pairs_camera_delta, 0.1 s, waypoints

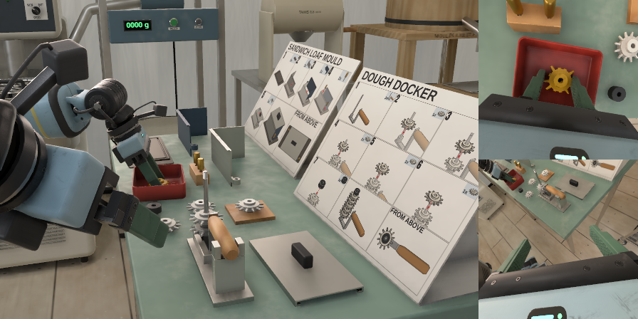R -127 53 455, 26 38 89, 93 16 -34, 110. L -178 48 1124, 45 83 33, 11 32 -94, 48. Camera 434, -1 -94 -33

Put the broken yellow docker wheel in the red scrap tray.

L: rotation rx=-0.1 ry=+0.7 rz=+0.2 grip=+15
